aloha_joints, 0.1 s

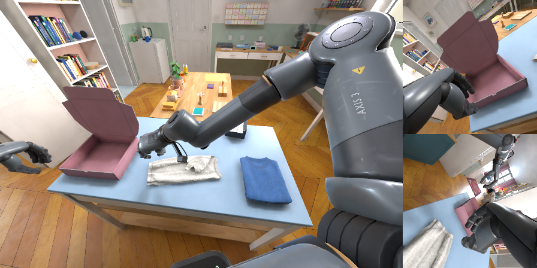R joints 115 52 -123 121 18 -11 66, 494 77 168, 38 7 -92, 8 99 11, 21, tips 17 28 124, 25 65 124, 6 66 125, -14 66 121. L joints -1 55 22 119 64 -80 3, 517 442 195, 10 -3 -99, -98 19 -10, 21, tips 17 -28 124, 25 -65 124, 6 -65 125, -14 -66 121. Torso joints 579. Base. Head -14 43. Camera 130 -20 579, 71 -18 -68, -25 -97 0
[-0.021, 0.960, 0.392, 2.074, 1.108, -1.389, 0.047, 0.22, 0.017, -0.028, 0.124, 0.025, -0.065, 0.124, 0.006, -0.065, 0.125, -0.014, -0.066, 0.121, 2.012, 0.903, -2.149, 2.119, 0.311, -0.186, 1.155, 0.22, 0.017, 0.028, 0.124, 0.025, 0.065, 0.124, 0.006, 0.066, 0.125, -0.014, 0.066, 0.121, 0.579, 0.000, 0.000, 0.000, -0.250, 0.750]

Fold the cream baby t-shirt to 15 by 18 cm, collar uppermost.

[-0.021, 0.959, 0.391, 2.073, 1.108, -1.388, 0.046, 0.22, 0.017, -0.027, 0.124, 0.025, -0.066, 0.124, 0.006, -0.065, 0.125, -0.014, -0.066, 0.121, 1.833, 0.850, -1.948, 2.063, 0.469, -0.351, 0.937, 0.22, 0.017, 0.028, 0.124, 0.025, 0.066, 0.124, 0.006, 0.066, 0.124, -0.014, 0.066, 0.121, 0.579, 0.000, 0.000, 0.000, -0.248, 0.749]
